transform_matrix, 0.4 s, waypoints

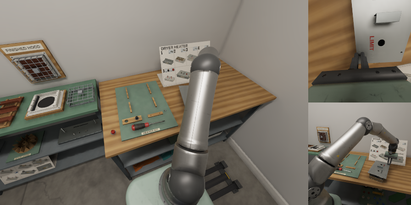R 525 -425 65, 0 0 -100, 27 96 0, 7. Camera 6 122 641, 63 -24 -74, -35 -94 0
matrix: -0.963 0.268 0.000 0.525 0.268 0.963 0.003 -0.425 0.001 0.003 -1.000 0.065; gripper: 0.007

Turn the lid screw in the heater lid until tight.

matrix: -0.933 0.359 0.001 0.525 0.359 0.933 0.003 -0.425 0.001 0.003 -1.000 0.066; gripper: 0.000
